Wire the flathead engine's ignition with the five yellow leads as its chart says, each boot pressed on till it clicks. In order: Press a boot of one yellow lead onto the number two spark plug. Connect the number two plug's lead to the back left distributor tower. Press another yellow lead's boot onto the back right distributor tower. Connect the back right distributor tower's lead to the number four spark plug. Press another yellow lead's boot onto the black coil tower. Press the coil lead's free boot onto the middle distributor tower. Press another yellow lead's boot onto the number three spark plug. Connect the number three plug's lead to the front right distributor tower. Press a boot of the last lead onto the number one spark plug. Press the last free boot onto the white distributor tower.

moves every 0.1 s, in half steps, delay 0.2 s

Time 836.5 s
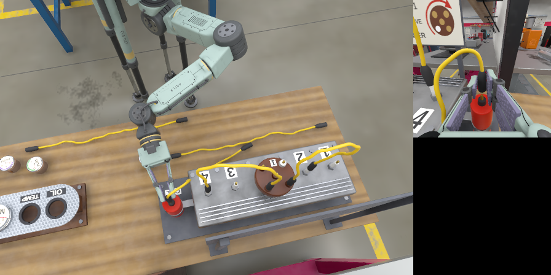C568 R473704294533517407406500467017e520679410

R500510500
R500520500
R500524500498500498500
R500520500
R500518500500500500500
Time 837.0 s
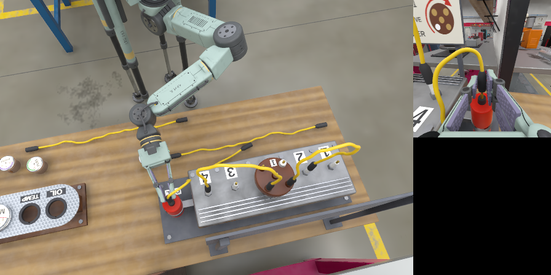C568 R473706294533517407406500467017e520681409

R500518500
R500520500
R500526500
R500532500e500510496
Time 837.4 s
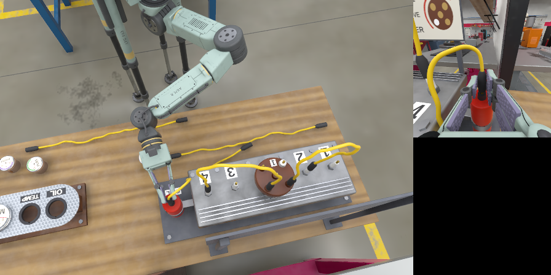C568 R473709294533516407406500467017e520683409

R500540500e500510496
hold
R500534498
hold
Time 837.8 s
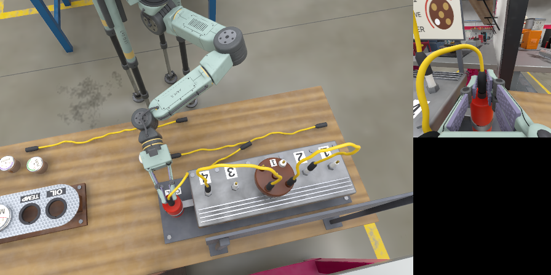C568 R473711294533513407406500466017e520685408

R500530500
hold
R500528500
R500514500
